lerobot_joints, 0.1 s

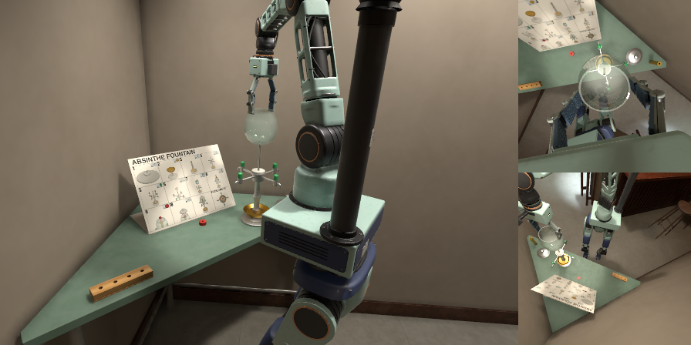R joints 24 15 -18 89 5 76 -33, 402 -296 475, 0 -1 -100, -17 -99 0, 102. Torso joints 412. Base. Camera -226 706 658, 50 -80 -35, -84 -54 5
{"j1.pos": 23.7, "j2.pos": 15.5, "j3.pos": -18.3, "j4.pos": 88.9, "j5.pos": 4.8, "j6.pos": 76.0, "j7.pos": -32.7, "grip.pos": 74, "t1.pos": 411.6, "forward.pos": 0.0, "left.pos": 0.0, "turn_left.pos": 0.0}

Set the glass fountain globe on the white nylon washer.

{"j1.pos": 23.7, "j2.pos": 15.6, "j3.pos": -18.2, "j4.pos": 89.7, "j5.pos": 4.9, "j6.pos": 75.0, "j7.pos": -32.7, "grip.pos": 63, "t1.pos": 411.6, "forward.pos": -0.1, "left.pos": 0.0, "turn_left.pos": 0.0}
